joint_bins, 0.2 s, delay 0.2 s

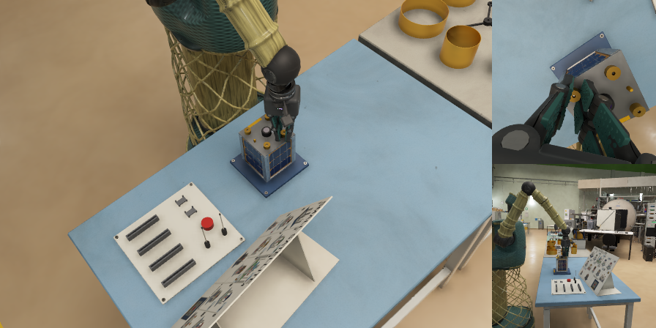R joints 153 7 12 117 -18 -39 62, 648 -158 1044, 0 1 -100, -64 -77 -1, 13. Torso joints 635. Base. Camera 1339 -562 2056, -53 22 -82, 49 87 -8

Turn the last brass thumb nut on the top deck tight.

130 114 118 128 157 130 171 0 128 128 128 128
